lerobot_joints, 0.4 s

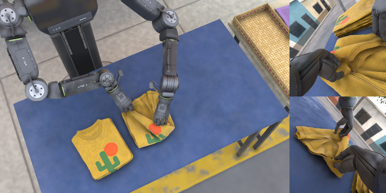R joints 50 11 -94 93 9 -68 78, 445 96 812, 7 3 -100, 94 34 8, 0, tips 16 39 103, 19 51 107, 7 48 106, -11 40 102, -24 42 92. L joints 39 40 -53 79 68 -47 -22, 566 202 824, 0 0 -100, -72 70 0, 19, tips 13 -25 104, 18 -56 105, 3 -58 105, -11 -57 102, -23 -59 92. Torso joints 781. Base. Camera 1100 -58 2268, -41 15 -90, 42 90 -4
{"right_j1.pos": 50.0, "right_j2.pos": 10.7, "right_j3.pos": -94.2, "right_j4.pos": 92.7, "right_j5.pos": 8.8, "right_j6.pos": -68.2, "right_j7.pos": 77.6, "right_grip.pos": 0, "right_thumb_x.pos": 15.8, "right_thumb_y.pos": 38.7, "right_thumb_z.pos": 102.8, "right_index_x.pos": 19.0, "right_index_y.pos": 51.0, "right_index_z.pos": 106.6, "right_middle_x.pos": 7.3, "right_middle_y.pos": 47.5, "right_middle_z.pos": 106.1, "right_ring_x.pos": -10.8, "right_ring_y.pos": 40.1, "right_ring_z.pos": 101.7, "right_little_x.pos": -23.6, "right_little_y.pos": 41.8, "right_little_z.pos": 92.2, "left_j1.pos": 39.0, "left_j2.pos": 40.5, "left_j3.pos": -52.8, "left_j4.pos": 78.7, "left_j5.pos": 67.8, "left_j6.pos": -47.0, "left_j7.pos": -22.0, "left_grip.pos": 24, "left_thumb_x.pos": 13.0, "left_thumb_y.pos": -25.0, "left_thumb_z.pos": 103.7, "left_index_x.pos": 17.7, "left_index_y.pos": -55.9, "left_index_z.pos": 104.9, "left_middle_x.pos": 3.5, "left_middle_y.pos": -57.9, "left_middle_z.pos": 105.2, "left_ring_x.pos": -10.7, "left_ring_y.pos": -57.1, "left_ring_z.pos": 102.4, "left_little_x.pos": -23.0, "left_little_y.pos": -58.8, "left_little_z.pos": 91.6, "t1.pos": 780.7, "forward.pos": 0.0, "left.pos": 0.0, "turn_left.pos": 0.0}

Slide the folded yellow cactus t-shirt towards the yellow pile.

{"right_j1.pos": 50.0, "right_j2.pos": 10.7, "right_j3.pos": -94.2, "right_j4.pos": 92.7, "right_j5.pos": 8.9, "right_j6.pos": -68.2, "right_j7.pos": 77.5, "right_grip.pos": 0, "right_thumb_x.pos": 19.2, "right_thumb_y.pos": 73.0, "right_thumb_z.pos": 76.7, "right_index_x.pos": 15.6, "right_index_y.pos": 23.7, "right_index_z.pos": 92.7, "right_middle_x.pos": 4.1, "right_middle_y.pos": 34.0, "right_middle_z.pos": 98.8, "right_ring_x.pos": -10.7, "right_ring_y.pos": 40.0, "right_ring_z.pos": 101.7, "right_little_x.pos": -23.5, "right_little_y.pos": 41.8, "right_little_z.pos": 92.2, "left_j1.pos": 38.8, "left_j2.pos": 38.1, "left_j3.pos": -53.1, "left_j4.pos": 74.7, "left_j5.pos": 67.9, "left_j6.pos": -45.4, "left_j7.pos": -24.3, "left_grip.pos": 29, "left_thumb_x.pos": 13.0, "left_thumb_y.pos": -21.3, "left_thumb_z.pos": 104.2, "left_index_x.pos": 17.9, "left_index_y.pos": -56.8, "left_index_z.pos": 105.1, "left_middle_x.pos": 3.6, "left_middle_y.pos": -58.2, "left_middle_z.pos": 105.3, "left_ring_x.pos": -10.7, "left_ring_y.pos": -57.3, "left_ring_z.pos": 102.3, "left_little_x.pos": -22.9, "left_little_y.pos": -59.2, "left_little_z.pos": 91.7, "t1.pos": 780.7, "forward.pos": 0.0, "left.pos": 0.2, "turn_left.pos": 0.0}
